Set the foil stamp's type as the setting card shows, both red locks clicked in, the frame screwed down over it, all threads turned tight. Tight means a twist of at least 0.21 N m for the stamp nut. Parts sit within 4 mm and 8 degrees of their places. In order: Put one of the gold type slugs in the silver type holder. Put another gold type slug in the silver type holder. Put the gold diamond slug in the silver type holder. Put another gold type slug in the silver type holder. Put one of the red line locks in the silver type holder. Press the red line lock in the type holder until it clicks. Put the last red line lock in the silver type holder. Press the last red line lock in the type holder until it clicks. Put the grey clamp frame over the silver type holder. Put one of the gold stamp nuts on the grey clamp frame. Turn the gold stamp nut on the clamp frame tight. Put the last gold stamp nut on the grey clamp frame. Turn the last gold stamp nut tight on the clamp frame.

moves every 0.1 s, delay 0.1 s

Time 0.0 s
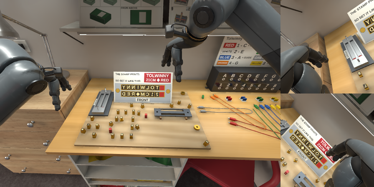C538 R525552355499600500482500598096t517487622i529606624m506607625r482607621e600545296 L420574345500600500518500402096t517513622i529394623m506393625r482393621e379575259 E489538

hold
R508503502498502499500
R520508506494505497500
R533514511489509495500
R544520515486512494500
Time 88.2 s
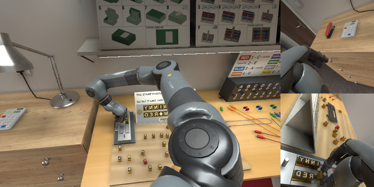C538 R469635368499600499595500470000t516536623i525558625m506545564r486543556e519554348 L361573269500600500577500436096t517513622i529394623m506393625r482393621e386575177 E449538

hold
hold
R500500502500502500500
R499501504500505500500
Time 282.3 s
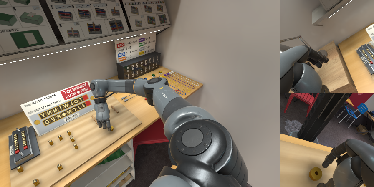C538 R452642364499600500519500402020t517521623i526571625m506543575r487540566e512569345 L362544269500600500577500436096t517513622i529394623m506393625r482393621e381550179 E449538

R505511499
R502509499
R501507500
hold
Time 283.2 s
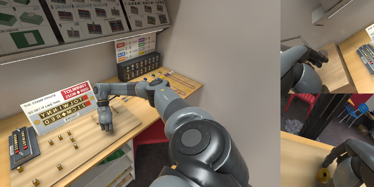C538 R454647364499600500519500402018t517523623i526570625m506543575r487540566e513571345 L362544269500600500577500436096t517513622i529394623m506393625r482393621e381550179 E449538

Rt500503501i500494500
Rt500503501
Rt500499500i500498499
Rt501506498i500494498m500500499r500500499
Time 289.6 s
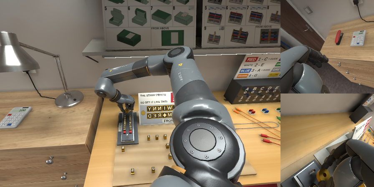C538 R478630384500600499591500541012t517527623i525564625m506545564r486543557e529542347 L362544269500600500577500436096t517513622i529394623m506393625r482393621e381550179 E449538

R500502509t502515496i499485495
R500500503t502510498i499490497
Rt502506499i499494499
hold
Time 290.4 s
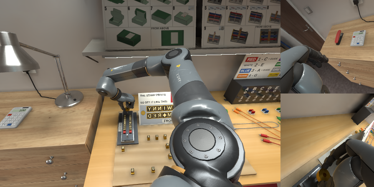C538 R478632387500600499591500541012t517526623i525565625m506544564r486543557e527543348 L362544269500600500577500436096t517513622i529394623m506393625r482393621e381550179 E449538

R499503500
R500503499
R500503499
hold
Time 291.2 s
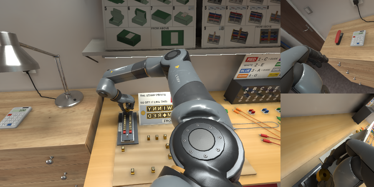C538 R477634387500600499591500541012t517526623i525565625m506544564r486543557e526544348 L362544269500600500577500436096t517513622i529394623m506393625r482393621e381550179 E449538

R500507500
R500506500
R500504500
R500502500500503501500
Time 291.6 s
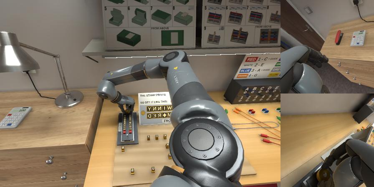C538 R477636387500600499591500541012t517526623i525565625m506544564r486543557e525546348 L362544269500600500577500436096t517513622i529394623m506393625r482393621e381550179 E449538

R500502499500519501500t502508498i499492497
R499502499500537500500t502509498i499490497
R498502499499548500500t502511497i499489496m500501499r500500499
R498502499499554500500t503513497i499487496
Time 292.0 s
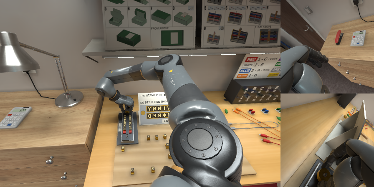C538 R477637387499600500600501504011t516527623i525564625m506544564r486543557e521549348 L362544269500600500577500436096t517513622i529394623m506393625r482393621e381550179 E449538

R498501499500556500500t503514496i499486495
R498501499500557500500i499485495
R497501500500557501500
R497501500500556501500
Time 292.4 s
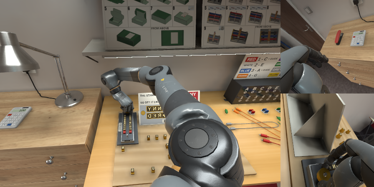C538 R477637387499600500569501428011t517527623i525564625m506545563r486543556e514558347 L362544269500600500577500436096t517513622i529394623m506393625r482393621e381550179 E449538

R498502500500556501500
R498502501499556501500
R498501501499552501500
R498501501500545501500
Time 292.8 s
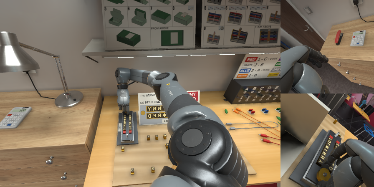C538 R476637388500600501493501400011t517527623i525564625m506545563r486543556e519565347 L362544269500600500577500436096t517513622i529394623m506393625r482393621e381550180 E449538

R498501500500528501500
hold
hold
R498501500
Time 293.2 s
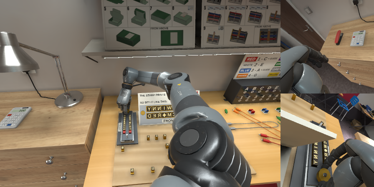C538 R476637389499600501460501408012t517526623i525563625m506545563r486543556e530565346 L362543269500600500577500436096t517513622i529394623m506393625r482393621e380550179 E449538

Rt502512497i499490497
R498501500500499500500t501504499i500497499
R498501500500494500500t500499500i500501500
R498499500500480500500t500499500i500501500
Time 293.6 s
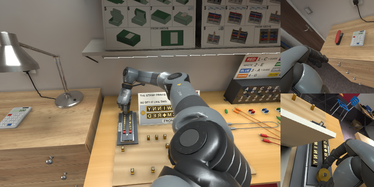C538 R476637389499600501462501408013t517525623i525564625m506545563r486543556e530565347 L362543269500600500577500436096t517513622i529394623m506393625r482393621e381550180 E449538

R499498500500465500500t499498500i500502500
R499497499500453499500t499498500i500502500
R500496498501446499500t500495500i501505500m500499502r500499502
R501496498501444499500t500497500i500506500m500499505r500499505
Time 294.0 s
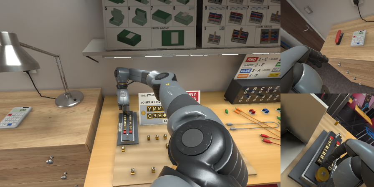C538 R476636388499600501517501402017t516523623i525568625m506545563r486543556e519564347 L362544269500600500577500436096t517513622i529394623m506393625r482393621e381549179 E449538

R503497499500443499500i500505500m500500506r500497506 L502499500
R503498499500443499500i500502500m500500506r500498506e499478503
R503499500500443499500t500500501m500500506r500499505
R503499500500443499500i500499500m500499505r500500504
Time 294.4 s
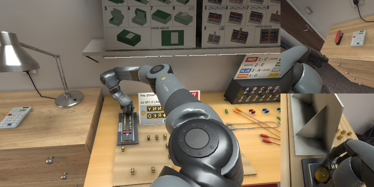C538 R476636387498600500586501449021t517521623i526573625m506545570r487540563e515557347 L362543269500600500577500436096t517513622i529394623m506393625r482393621e381549179 E449538

R502500499500444499500 L499500499
R501501499500449499500m500500502
R501502500500456500500m500500501
R501502500500474500500
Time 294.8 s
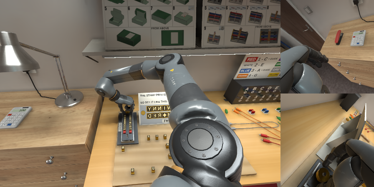C538 R477636387499600499596501527021t517521624i526572625m506544575r487540566e522548348 L362543269500600500577500436096t517513622i529394623m506393625r482393621e381550180 E449538

hold
hold
R500500500500500500500
R500500500500500500500
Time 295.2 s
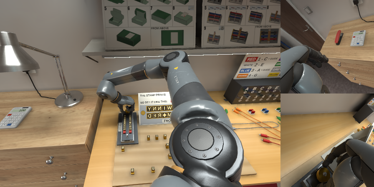C538 R477636387500600499591501541021t517521624i526572625m506544575r487540566e526546348 L362544269500600500577500436096t517513622i529394623m506393625r482393621e381549179 E449538

Rt500504500i500497500
Rt500506500i499495500
hold
Rt500505500i499495500
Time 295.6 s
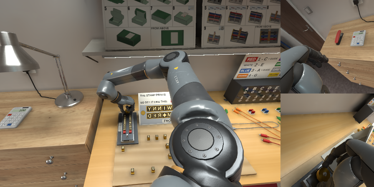C538 R477636387500600499591501541015t517525624i525569625m506544575r487540566e526546348 L362543269500600500577500436096t517513622i529394623m506393625r482393621e381550180 E449538

Rt500505500i499495500
Rt500505500i500499500
Rt501504499i500495499
Rt501509497i499490497m500500497r500501498
R500500500500503500500t502513496i499485495r500500497
R499500500500519500500m500500497
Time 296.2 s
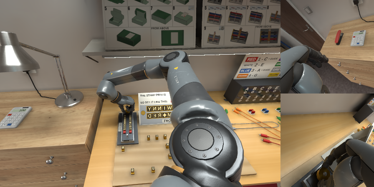C538 R477636387500600499591501541010t517528624i525567625m506544574r487540566e526546348 L362544269500600500577500436096t517513622i529394623m506393625r482393621e381549180 E449538

R498499499500537500500t502514497i499486496m500500497r500500497
R498499499500548500500t503514496m500500497r500500497 L500500500
R497500499500553500500m500500497
R497500499500556500500m500500497r500500497
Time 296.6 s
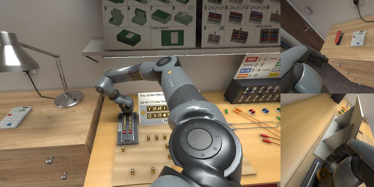C538 R477636387499600500600501494009t515529624i525566625m506544570r487540562e519551348 L362543269500600500577500436096t517513622i529394623m506393625r482393621e381549179 E449538

R498499499500556501500
R498499500500555501500t502512497m500500497r500501497
R498500500500555500500
R498500500500556500500m500500497r500501498
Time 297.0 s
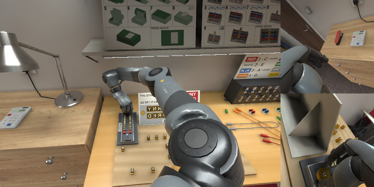C538 R476637387499600500561501421009t516529623i525566625m506544567r487541559e513561346 L362543269500600500577500436096t517513622i529394623m506393625r482393621e381549179 E449538

R498500501501555501500
R498500501501551501500
R499500501500544501500t502514496m500501499r500501499e538498500
R499499501500527501500
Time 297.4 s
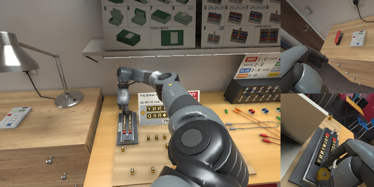C538 R476637388500600501483501401010t516528624i525565625m506544564r487542557e523565347 L362543269500600500577500436096t517513622i529394623m506393625r482393621e381550179 E449538

hold
hold
hold
R498500499500498500500t502511497i499490497
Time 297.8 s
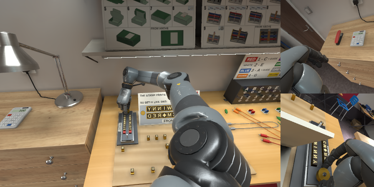C538 R476637389500600501460501408010t516528624i525565625m506545563r486542556e530564346 L362544269500600500577500436096t517513622i529394623m506393625r482393621e381550179 E449538

R498500499500494500500t501504499i500497499
R498499499500480500500t499500500i500501500
R498498499500464500500t499499500i500502500
R499498498500452500500t499499500i500502500
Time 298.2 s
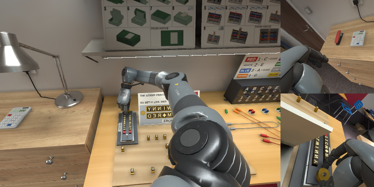C538 R476637389499600501472501404012t517527624i525566625m506545563r486542556e526565347 L362543269500600500577500436096t517513622i529394623m506393625r482393621e380550179 E449538

R500498497501445499500t500498500i500502500
R502498498501443499500t500494500i500505500m500500502r500499502
R504499499500443499500t501494500i501506500m500499506r500499505 L502499500
R505499500500443499500t501496500m500498507r500499505
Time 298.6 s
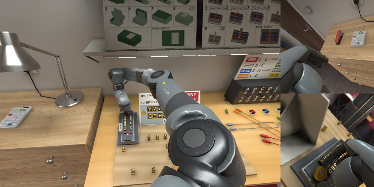C538 R476636387498600501547502412017t516524624i526570625m506545564r487542557e515562347 L362544269500600500577500436096t517513622i529394623m506393625r482393621e381550180 E449538

R504499501501442498500i500501500m500499507r500499505
R503499500501442498500i500499500m500500506r500499505
R503500500500444499500r500499505
R502501500500448499500i500499500e519477500 L500500499
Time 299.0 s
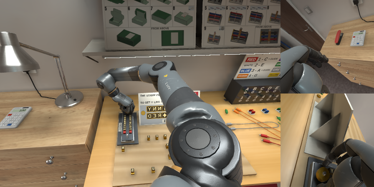C538 R476636387498600500598501479021t517520624i526573625m506543572r487541563e518553348 L362544269500600500577500436096t517513622i529394623m506393625r482393621e381550179 E449538

R502501500500456499500
R501500500500474499500
R500500500500491500500
hold
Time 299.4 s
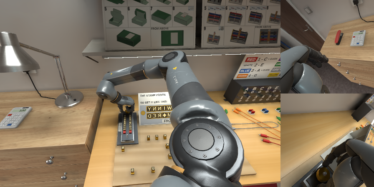C538 R477637387500600499591501540021t517520624i526572625m506544574r487540566e525546348 L362544269500600500577500436096t517513622i529394623m506393625r482393621e381550180 E449538

hold
Rt500504500i500497500
Rt500506500i499494500
hold
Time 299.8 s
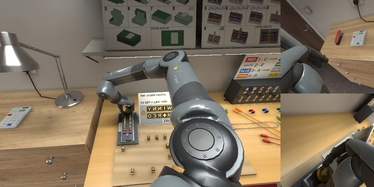C538 R477637387500600499591501542020t517521624i526572625m506544574r487540566e525545348 L362544269500600500577500436096t517513622i529394623m506393625r482393621e381550179 E449538

Rt500505500i499494500
Rt500505500i500499500
hold
Rt500501499i500496499
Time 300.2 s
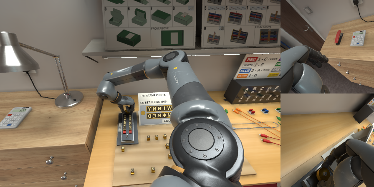C538 R477637387500600499591501541012t517527624i525567626m506544574r487540566e525545348 L362544269500600500577500436096t517513622i529394623m506393625r482393621e381550179 E449538

Rt500505499i499490498r500500499
Rt501509497i499485496m500500497r500500497
Rt502512497i499484495
R500500500500503500500m500500497r500500497
R499499499500519500500t502512497m500500497r500500497
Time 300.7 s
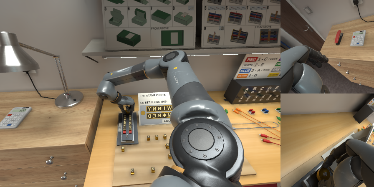C538 R477637387500600499591501541010t516529623i525566625m506544572r487540564e525546348 L362544269500600500577500436096t517513622i529394623m506393625r482393621e381550179 E449538

R498499499500537500500m500500497r500500497
R497500499500548500500m500500497r500500497
R497500499500554500500m500500497r500500497
R497499499500556500500
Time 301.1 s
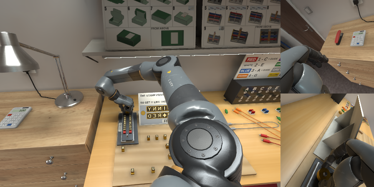C538 R477637387499600500600501494009t516529623i525566625m506544569r487540561e519551348 L362544269500600500577500436096t517513622i529394623m506393625r482393621e381550179 E449538

R497499500500556501500m500500497r500501498
R497500500500555501500
R497500500500555500500
R498500501500556500500m500501498r500501499
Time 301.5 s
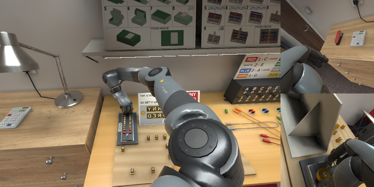C538 R476637387499600500561501421009t516529623i525566625m506544565r487541558e513561347 L362544269500600500577500436096t517513622i529394623m506393625r482393621e381550179 E449538

R498500501500555501500 L499500499
R499500501501551501500
R499499501500544501500
R499499500500526501500
